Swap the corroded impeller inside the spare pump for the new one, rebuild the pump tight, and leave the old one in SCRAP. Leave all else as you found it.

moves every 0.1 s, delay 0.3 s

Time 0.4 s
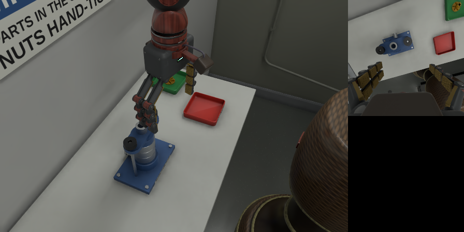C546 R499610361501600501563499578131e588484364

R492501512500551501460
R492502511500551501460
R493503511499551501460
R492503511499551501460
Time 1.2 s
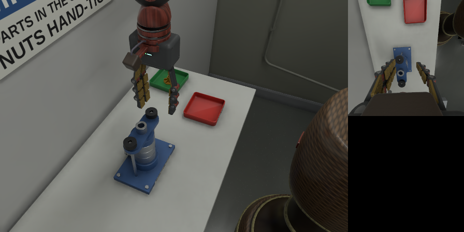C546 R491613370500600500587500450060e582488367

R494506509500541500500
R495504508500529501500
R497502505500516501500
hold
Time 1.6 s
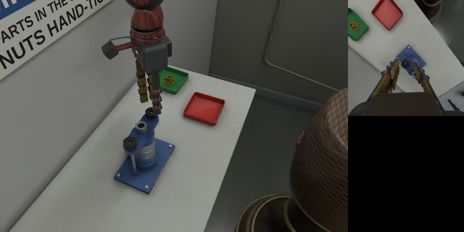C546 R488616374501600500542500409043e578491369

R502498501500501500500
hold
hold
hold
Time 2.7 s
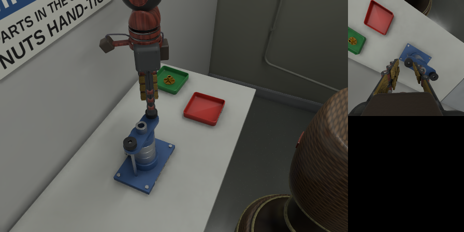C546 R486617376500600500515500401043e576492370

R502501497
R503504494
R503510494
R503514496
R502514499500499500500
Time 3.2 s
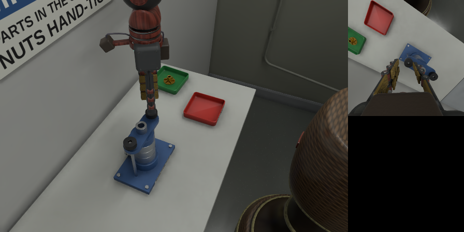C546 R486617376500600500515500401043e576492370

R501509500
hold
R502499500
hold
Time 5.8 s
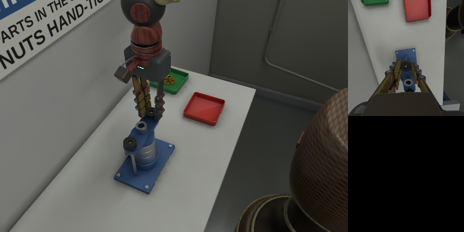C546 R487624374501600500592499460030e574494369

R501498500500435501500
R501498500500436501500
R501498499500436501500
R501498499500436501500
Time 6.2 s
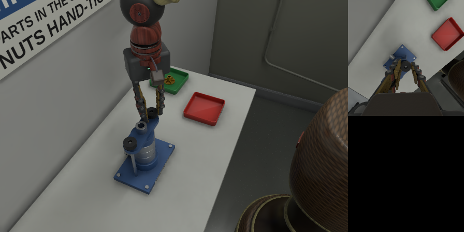C546 R487624374501600500588499547029e574494369

R502498499500436501500
R502498499500436501500
R502498499500436501500
R502498500500436501500
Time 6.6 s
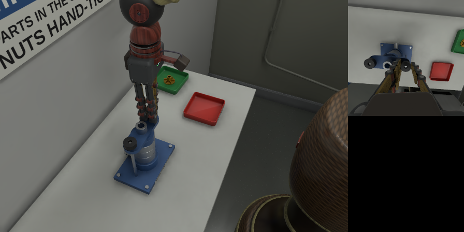C546 R486624374501600500529500596029e574495369

R502498500501436501500
R503498500501436501500
R503498500501436501500
R503498500501436501500
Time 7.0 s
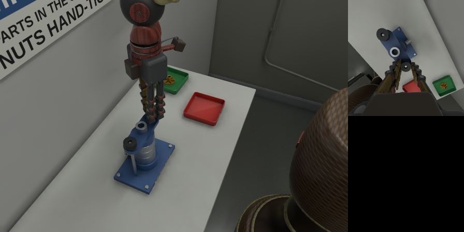C546 R486624374500600500434500575029e574494369

R503498500501436501500
R503498501501435501500
R503498501500435501500
R502498501500436501500
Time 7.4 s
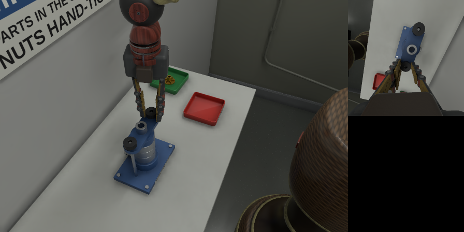C546 R486624374501600500400501496029e574495369

R502498501500440501515
R502498501500461501509
R502498501500484501500
hold
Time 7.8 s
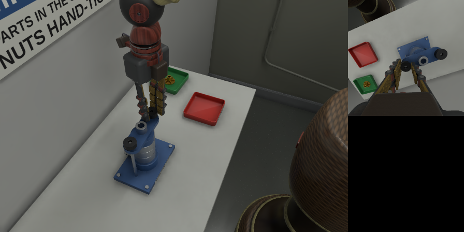C546 R487623374501600500442501419029e574495369

hold
hold
hold
hold
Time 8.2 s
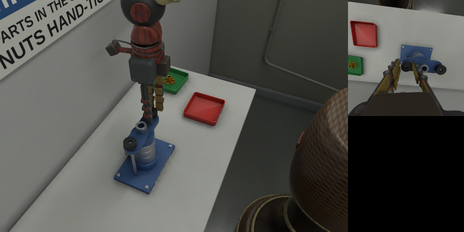C546 R487623374500600500473500404036e575494369

R501498500500525500500
R502498500500550500500
R502498500499563500500
R502498500499564500500
R501498500500564500500
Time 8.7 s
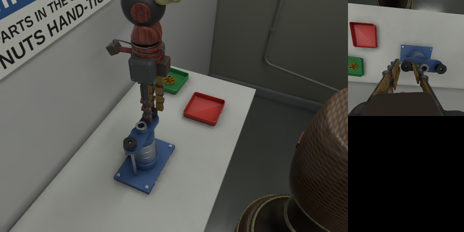C546 R487623374500600500463500407039e574494369

R501499500500564500500
R501499500500564500500
R501498500499564500500
R501497500499564500500
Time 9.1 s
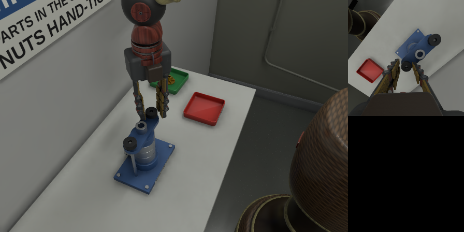C546 R487623374500600500404500471039e575494369

R501498501499564500500
R501498501500564500500
R501498501500564500500
R501498500499564500500
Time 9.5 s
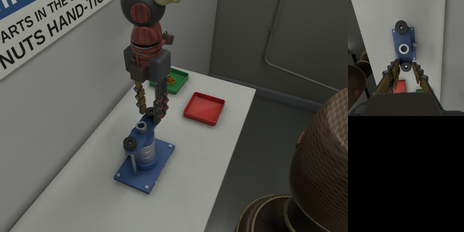C546 R487623373500600500418500557039e575495369

R502498500499564500500
R502498501499564500500
R502498501499564500500
R502499500499564500500
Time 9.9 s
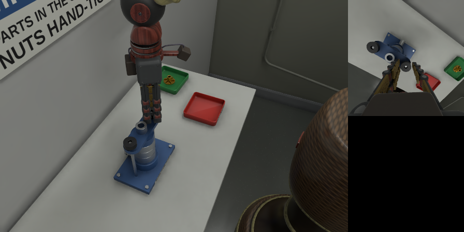C546 R486623374500600500493500600039e574495369

R502499500499564499500
R502498500499564499500
R501498501500564500500
R502498501500564500500
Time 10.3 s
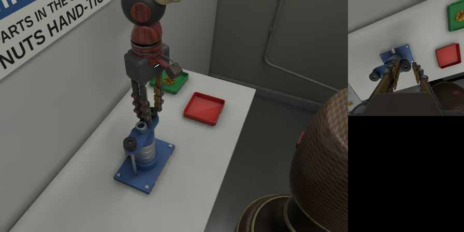C546 R486623374500600500574500567039e575495369

R503498500500564500500
R502498500499564500500
R502498500499564500500
R502498500499564500500
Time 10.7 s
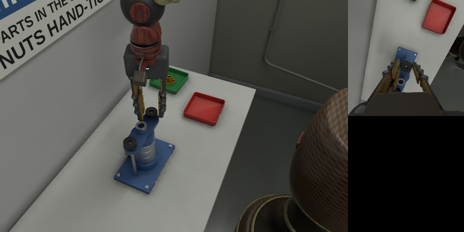C546 R486624374500600500599500484039e574495369

R502498500500560500488
R502498500500539500500
R501498500500516500500
hold
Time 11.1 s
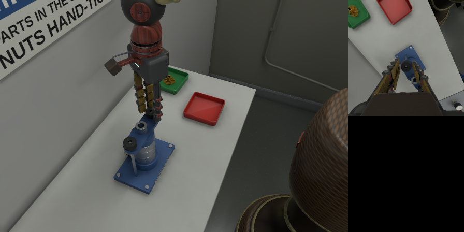C546 R487623374500600500558500419039e575495369

hold
hold
R501498501500496501500
R501498501500475501500
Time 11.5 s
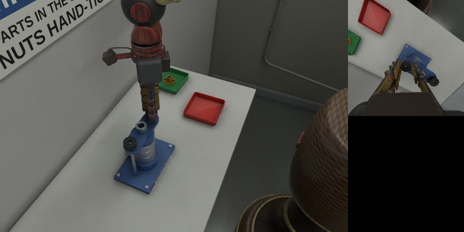C546 R487623374500600500516500401031e575495369

R501498501501452500500
R501498501501438500500
R501498501501436501500
R501498501500436501500
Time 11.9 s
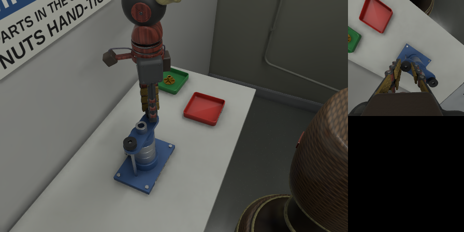C546 R487623374500600500528500404030e575495369

R501498500500436501500
R501498500501436501500
R501498500501436501500
R501498500500436501500
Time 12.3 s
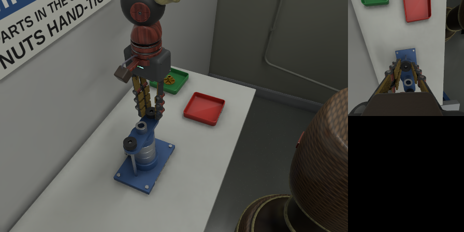C546 R487623374501600500587499450030e574495369

R501498500500436501500
R501498500500436501500
R501498499500435501500
R501498499500435500500
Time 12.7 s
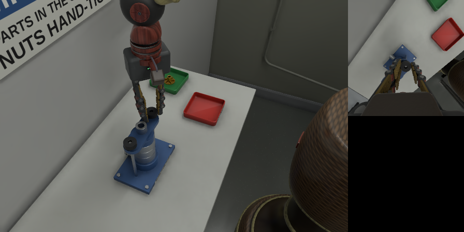C546 R487623374501600500588499547030e574495369

R502498499500436500500
R502498499500436500500
R502498499500436501500
R502498500501436501500
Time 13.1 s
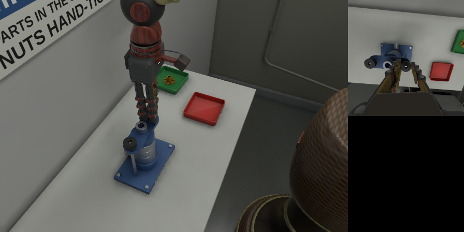C546 R486623374500600500518500598030e575495369

R502498500501436501500
R503498500501436500500
R503498500501436500500
R503498500501436501500
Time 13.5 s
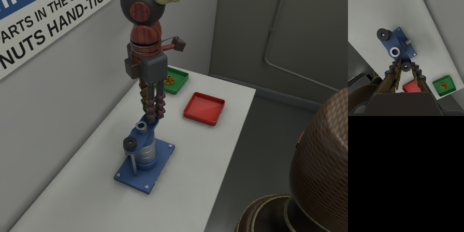C546 R486623374500600500443500582030e575495369

R503498500501436501500
R503498501501436501500
R502498501500435501500
R502498501500435500500
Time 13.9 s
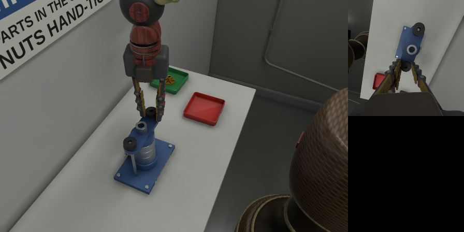C546 R486623374501600500400501507030e575495369

R502498501500440500515
R502498501500461501508
R502498501500484501500
hold
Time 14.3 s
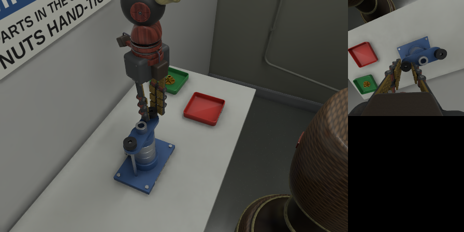C546 R487623374500600500442500419030e575495369

hold
hold
hold
hold
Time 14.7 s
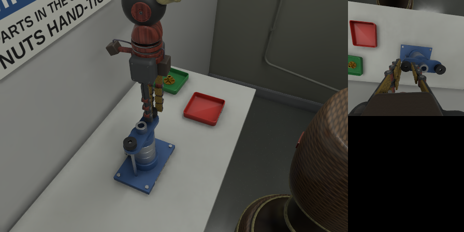C546 R487623374500600500473500404034e575495369

R501498500500525500500
R501498500500550500500
R502498500500563500500
R502499500499564500500
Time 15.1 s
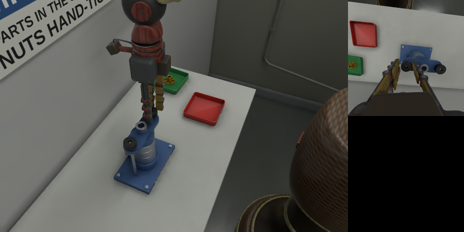C546 R487623374500600500473500404038e575495369

R501499500499564500500
R501498500499564499500
R501498500499564499500
R501498500500564500500
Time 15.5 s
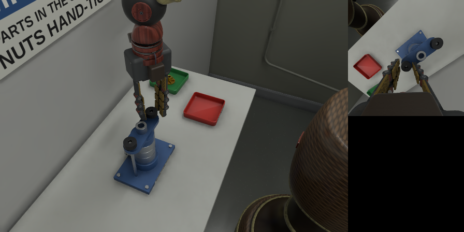C546 R487623374500600500408500460038e575495369

R501498500500564500500
R501497500500564500500
R501498500499564500500
R501498501499564500500
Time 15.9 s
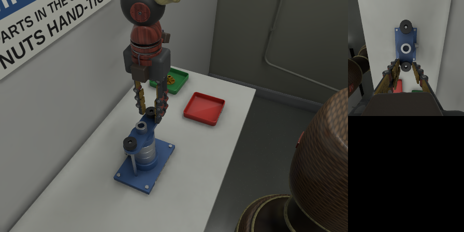C546 R486623374500600500407500537038e575495369

R502499501499564500500
R502498501499564500500
R502498500499564500500
R502498500499564499500
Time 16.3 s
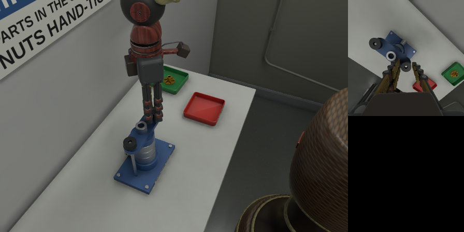C546 R486623374500600500482500598038e575495369

R502498500500564499500
R501498501500564500500
R501498501500564500500
R502498501499564500500
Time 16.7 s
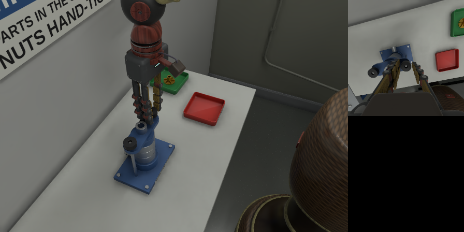C546 R487623374500600500566500575038e575495369

R502498500499564500500
R502498500499564500500
R502498500500564500500
R502498500500564500500
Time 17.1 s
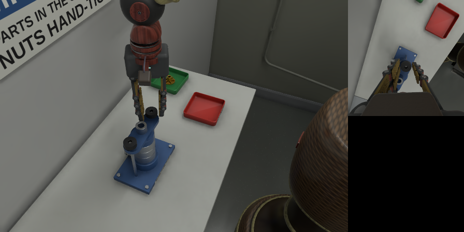C546 R486623374500600500600500495038e575495369

R502498500500564500500
R502499500499560500488
R502499500500539500500
R502498500500516500500
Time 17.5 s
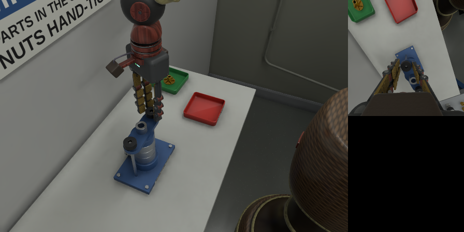C546 R487623374500600500567500426038e575495369

hold
hold
hold
hold
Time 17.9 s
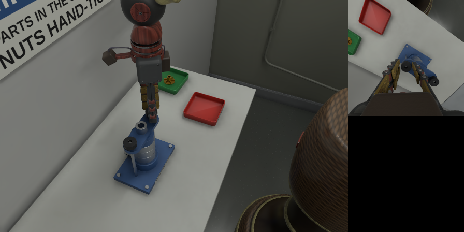C546 R487623374500600500516500401038e575495369

hold
R501498501500496501500
R501498501500475501500
R501498501500452501500
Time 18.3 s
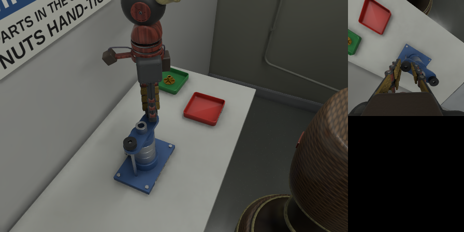C546 R487623374500600500516500401030e575495369

R501498501501439500500
R501498501501436501500
R501498500501436501500
R501498500500436501500
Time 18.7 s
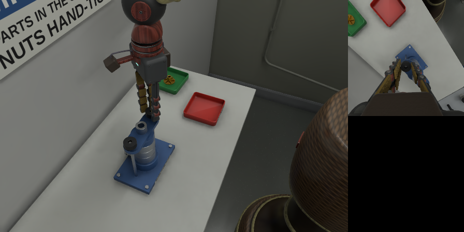C546 R487623374500600500557500418030e575495369

R501498500501436501500
R501498500500436501500
R501498500500436501500
R501498499500436501500
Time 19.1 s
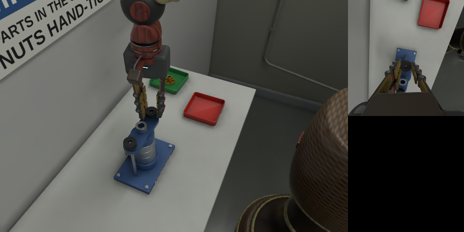C546 R487623374501600500600499493030e575495369

R501498499500436501500
R501498499500436501500
R502498499500436500500
R502498499501436500500
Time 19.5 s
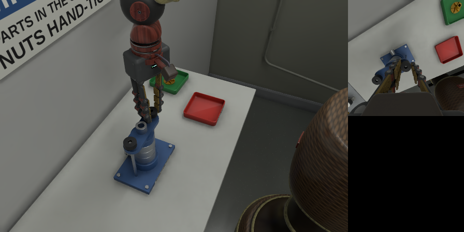C546 R486623374500600500568500574030e575495369

R502498499501436500500
R502498500500436501500
R503498500500435501500
R503498500501435501500
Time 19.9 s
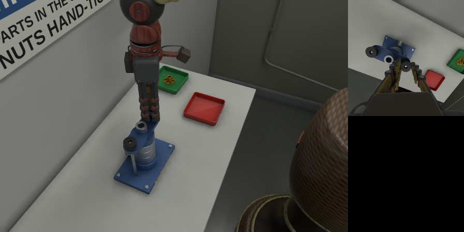C546 R486623374500600500496500600030e575495369

R503498500501436500500
R503498500501436500500
R503498500501436501500
R503498501501436501500
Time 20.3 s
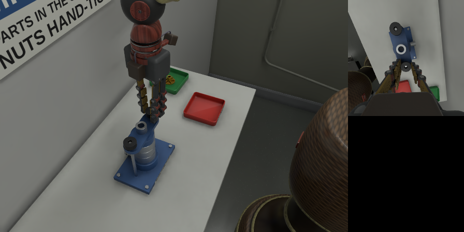C546 R486623374500600500413500549030e575495369

R502498501501436501500
R502498501501436501500
R502498501501436501500
R502498501500440501514
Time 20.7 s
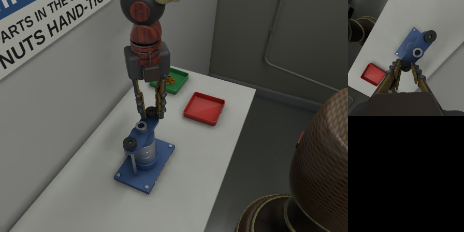C546 R487623373500600500407500463030e575495369

R502498501500461500508
R501498501500484500500
hold
hold
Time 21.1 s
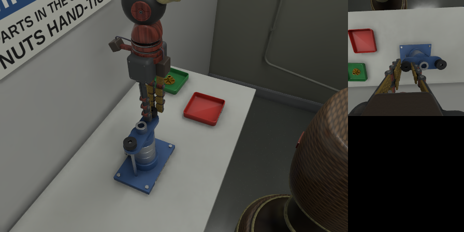C546 R487623374500600500467500406030e576495369

R502498500
hold
hold
hold
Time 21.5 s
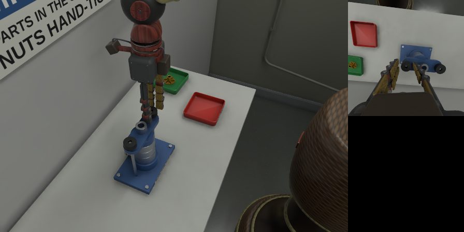C546 R487623374500600500473500404044e575495369

hold
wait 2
R502498500500524500500
R502498500500549500500
R501499500500563500500
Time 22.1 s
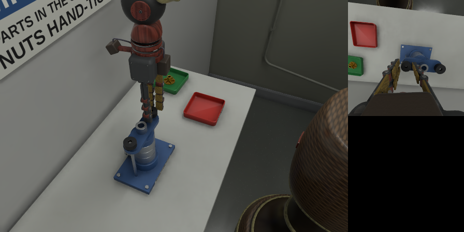C546 R487623374500600500473500404038e575495369

R501498500500564500500
R501498500499564500500
R501498500499564500500
R502499500499564500500
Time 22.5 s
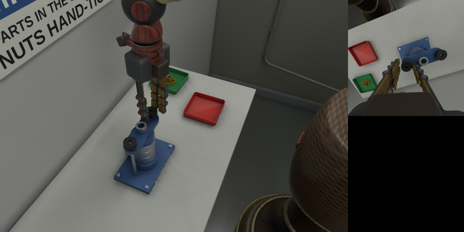C546 R487623374500600500427500432038e575495369

R501498500500564500500
R501498500500564500500
R501498500499564500500
R502498500499564500500
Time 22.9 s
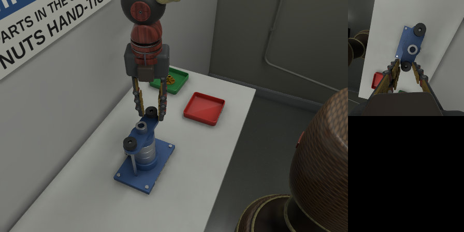C546 R487623374500600500401500515038e575495369

R502498501499564499500
R501498501499564499500
R501499501499564500500
R501498501500564500500
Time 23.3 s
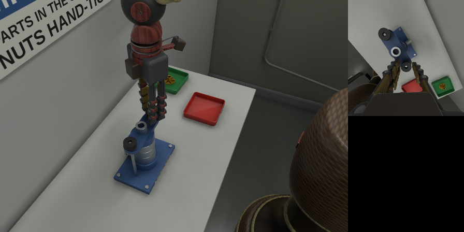C546 R486623374500600500450500587038e575495369

R502498501500564500500
R502498500499564500500
R502498500499564500500
R502498501499564500500
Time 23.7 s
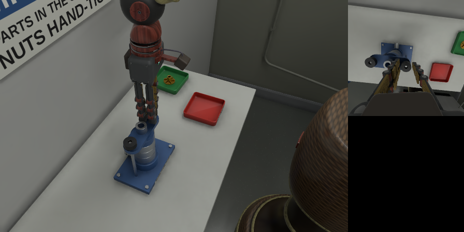C546 R486623374500600500537500593038e575495369

R502498501500564500500
R502498500500564500500
R502498500499564500500
R502498500499564500500
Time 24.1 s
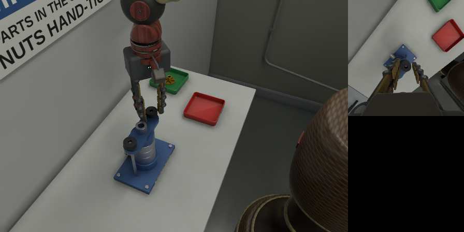C546 R486623374500600500596500529038e575495369

R502498500499564500500
R502498500500564500500
R502498500500560500488
R502498500500539500500
